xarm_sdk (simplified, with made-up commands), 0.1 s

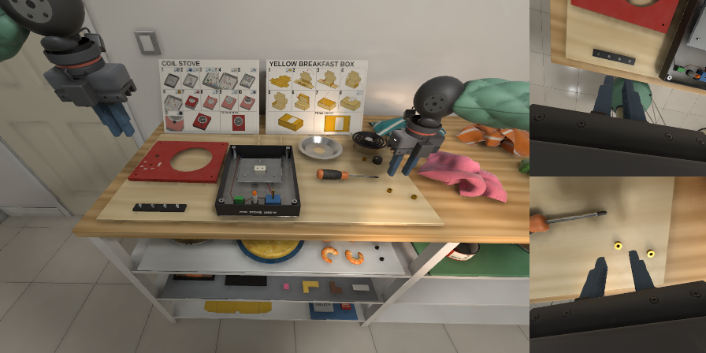R 613 -374 92, 0 -1 -100, 8 -100 1, 33. L 527 300 264, 14 0 -99, 0 -100 0, 15. Base. Camera 144 1 475, 75 1 -66, 2 -100 0
right.set_servo_cartesian([613.3, -373.6, 92.0, 179.6, 0.0, 4.8])
right.set_gripper_position(253)
left.set_servo_cartesian([527.5, 299.9, 264.1, -179.9, -7.9, 0.0])
left.set_gripper_position(116)
base.move(0.0, 0.0, 0.0)

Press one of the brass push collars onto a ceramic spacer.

right.set_servo_cartesian([612.3, -373.8, 86.6, 179.6, 0.0, 4.8])
left.set_servo_cartesian([527.5, 300.0, 264.1, -179.9, -7.9, 0.0])
